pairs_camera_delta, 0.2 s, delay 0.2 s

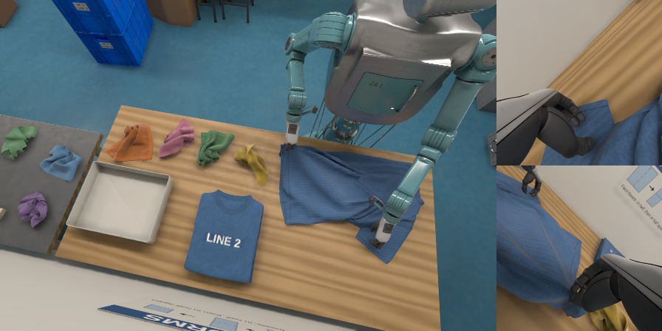R 190 -94 1210, 1 36 93, -20 91 -36, 0, tips 15 41 124, 21 55 125, 4 56 125. L 537 302 1151, 1 38 93, 20 -91 37, 32, tips 16 -23 124, 21 -70 126, 5 -70 125. Base. Camera 1982, -1 -37 -93

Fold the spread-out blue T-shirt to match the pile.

R: position x=-5 y=-9 z=+1 rotation rx=+0.1 ry=+0.0 rz=+0.0 grip=+1 thumb thumb_x=+0 thumb_y=+5 thumb_z=-2 index index_x=+0 index_y=-5 index_z=-2 middle middle_x=+0 middle_y=-2 middle_z=-1 | L: position x=+1 y=+1 z=+7 rotation rx=+0.6 ry=+0.2 rz=-0.2 grip=+3 thumb thumb_x=+1 thumb_y=+1 thumb_z=+0 index index_x=-1 index_y=-2 index_z=+0 middle middle_x=-1 middle_y=-2 middle_z=+0 | base forward=+0 left=+0 turn_left=+0.0
